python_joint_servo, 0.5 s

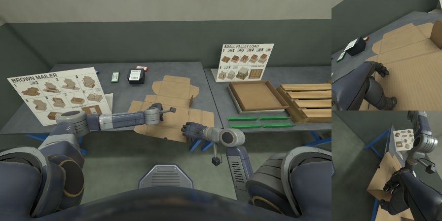R joints -33 -25 33 127 48 -74 -78, 321 -134 61, 35 -1 -94, 23 97 7, 25, tips 15 27 124, 21 67 125, 4 67 125, -12 68 122, -28 69 109. L joints 31 56 -108 97 13 -69 100, 476 29 18, 7 -19 -98, -99 -17 -4, 64, tips 15 -7 124, 24 -85 125, 6 -86 125, -9 -40 66, -21 -39 59. Torso joints 582. Base. Head 0 57. Camera 100 -1 649, 54 0 -84, 0 -100 0
right.servo_j([-0.576, -0.444, 0.582, 2.209, 0.833, -1.286, -1.356])
right.gripper.move(0.025)
right.move_thumb(0.015, 0.027, 0.124)
right.move_index(0.021, 0.067, 0.125)
right.move_middle(0.004, 0.067, 0.125)
right.move_ring(-0.012, 0.068, 0.122)
right.move_little(-0.028, 0.069, 0.109)
left.servo_j([0.534, 0.980, -1.886, 1.686, 0.220, -1.206, 1.750])
left.gripper.move(0.064)
left.move_thumb(0.015, -0.007, 0.124)
left.move_index(0.024, -0.085, 0.125)
left.move_middle(0.006, -0.086, 0.125)
left.move_ring(-0.009, -0.040, 0.066)
left.move_little(-0.021, -0.039, 0.059)
torso.move(0.582)
base.move(0.000, 0.000, 0.000)
head.move(-0.001, 1.000)

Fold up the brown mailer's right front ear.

right.servo_j([-0.577, -0.439, 0.584, 2.209, 0.831, -1.291, -1.354])
right.gripper.move(0.013)
right.move_thumb(0.016, 0.036, 0.122)
right.move_index(0.021, 0.062, 0.124)
right.move_middle(0.004, 0.064, 0.125)
right.move_ring(-0.012, 0.065, 0.122)
right.move_little(-0.028, 0.067, 0.109)
left.servo_j([0.538, 0.965, -1.911, 1.670, 0.195, -1.196, 1.762])
left.gripper.move(0.067)
left.move_thumb(0.006, -0.003, 0.124)
left.move_index(0.024, -0.086, 0.126)
left.move_middle(0.006, -0.084, 0.126)
left.move_ring(-0.010, -0.040, 0.066)
left.move_little(-0.021, -0.039, 0.060)
torso.move(0.581)
